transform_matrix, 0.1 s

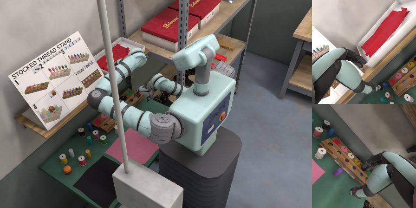R 433 -108 239, 6 0 -100, 100 8 6, 53, tips 12 6 104, 17 72 105, 3 73 105. L 473 -2 486, 17 0 -99, -98 -4 -17, 53, tips 12 -7 104, 18 -73 105, 3 -72 105. Base. Camera -491 890 1544, 45 -54 -71, -78 -62 -2
right matrix: -0.075 0.995 0.063 0.433 0.997 0.075 0.000 -0.108 -0.005 0.063 -0.998 0.239; gripper: 0.053; thumb: 0.012 0.006 0.104; index: 0.017 0.072 0.105; middle: 0.003 0.073 0.105
left matrix: 0.035 -0.984 0.172 0.473 -0.999 -0.035 0.003 -0.002 0.003 -0.172 -0.985 0.486; gripper: 0.053; thumb: 0.012 -0.007 0.104; index: 0.018 -0.073 0.105; middle: 0.003 -0.072 0.105
base: 0.000 0.000 0.000

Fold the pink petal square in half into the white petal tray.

right matrix: -0.074 0.997 0.037 0.419 0.997 0.074 0.005 -0.087 0.002 0.037 -0.999 0.205; thumb: 0.013 0.006 0.104
left matrix: 0.035 -0.986 0.161 0.472 -0.999 -0.035 0.006 -0.001 -0.001 -0.161 -0.987 0.482; gripper: 0.054; thumb: 0.013 -0.006 0.104; index: 0.018 -0.072 0.105; middle: 0.003 -0.073 0.105
